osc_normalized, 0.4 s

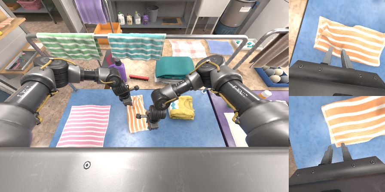R 340 -27 915, 0 18 -98, 98 21 4, 28. L 497 97 931, 10 -18 -98, -97 -22 -5, 28. Base. Head 0 58. Camera 119 -1 1625, 53 0 -85, 0 -100 0

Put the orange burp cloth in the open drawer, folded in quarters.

[-0.013, -0.070, 0.029, 0.040, -0.003, 0.000, 0.49, -0.324, 0.197, 0.000, -0.045, 0.036, -0.009, 0.50, 0.000, 0.000, 0.000, 0.000, 0.000]
